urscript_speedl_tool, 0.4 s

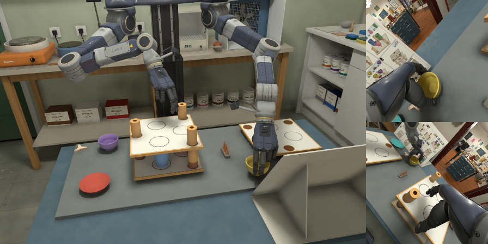R -74 459 980, 0 100 0, 49 0 -87, 92, tips 15 -7 125, 24 100 126, 7 101 126, -10 40 63, -22 40 56. L 229 590 768, -1 100 0, 17 0 99, 68, tips 16 -6 124, 23 -89 125, 6 -89 125, -10 -40 62, -21 -39 56. Base. Camera 649, -2 48 88, 100 3 0

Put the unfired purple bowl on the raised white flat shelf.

speedl(in_tool([-0.214, -0.103, 0.016, 0.00, 0.00, -0.68]), a=5) # right
rq_move(4) # right
set_thumb([0.000, 0.000, 0.000]) # right
set_index([0.000, 0.000, 0.000]) # right
set_middle([0.000, -0.003, -0.002]) # right
set_ring([0.000, 0.001, 0.003]) # right
set_little([0.001, -0.002, 0.002]) # right
speedl(in_tool([0.101, 0.001, -0.126, 0.00, 0.00, 0.00]), a=5) # left
rq_move(114) # left
set_thumb([0.000, 0.000, 0.000]) # left
set_index([0.000, 0.000, 0.000]) # left
set_middle([0.001, -0.003, 0.000]) # left
set_ring([0.000, 0.000, -0.006]) # left
set_little([-0.001, 0.000, -0.005]) # left
set_base([0.000, 0.000, 0.000])
